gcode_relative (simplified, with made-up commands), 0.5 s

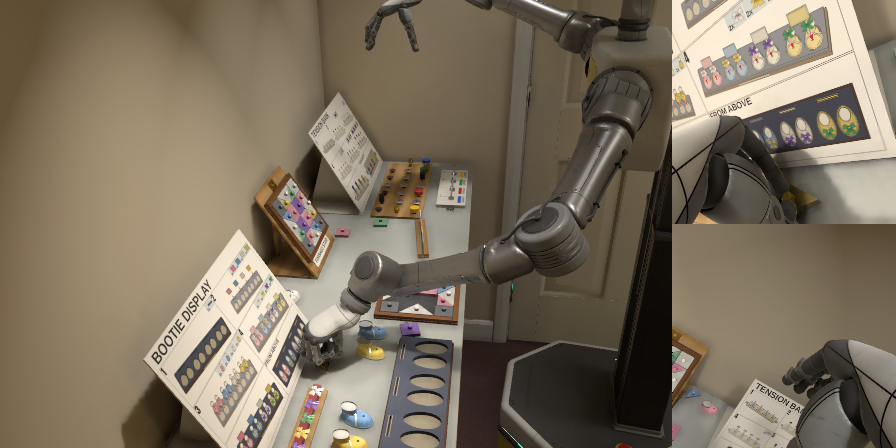R 625 -11 518, 5 0 -100, 100 0 5, 104, tips 9 -10 133, 25 112 135, 7 113 135, -11 113 131. L 606 660 12, 5 4 -100, -76 -64 -6, 0, tips 18 -40 122, 19 -63 123, 7 -47 76, -11 -43 68. Camera 195 1583 880, 32 -82 -47, -94 -33 -6

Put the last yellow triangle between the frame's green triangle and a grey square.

T2 G91 G1 X-4.3 Y-13.9 Z44.8 A0.0 B0.0 C-12.9 S0.0
T2 M100 (thumb) -0.7 2.5 0.6
T2 M100 (middle) 0.0 -0.1 -1.8
T2 M100 (ring) 0.0 -1.0 -1.4
